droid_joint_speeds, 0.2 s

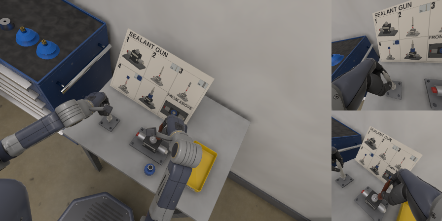R joints -8 22 -2 109 18 -91 8, 481 -54 206, -5 30 -95, 97 24 2, 1, tips 15 36 124, 16 60 125, 7 45 64, -10 42 56, -22 41 51. L joints 76 26 -97 115 3 -76 66, 466 183 127, 16 -28 -95, -87 -50 0, 3, tips 15 -34 123, 16 -58 124, 7 -45 63, -10 -42 56, -22 -41 51. Torso joints 712. Base. Camera 174 -118 959, 45 11 -88, 50 -85 15

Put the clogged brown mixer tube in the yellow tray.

[0.39, 0.02, 0.08, -0.15, 0.33, -0.04, -1.04, 1.00, 0.000, 0.000, 0.000, 0.000, 0.000, 0.000, 0.000, 0.000, 0.000, -0.004, 0.012, -0.006, 0.000, 0.000, 0.000, -1.27, 0.10, 0.83, 0.16, -0.15, -0.70, 0.40, 1.00, 0.000, 0.000, 0.000, 0.000, 0.000, 0.000, 0.000, 0.000, 0.000, 0.000, 0.000, 0.000, 0.000, 0.000, 0.000, -0.003, 0.000, 0.000, 0.00]
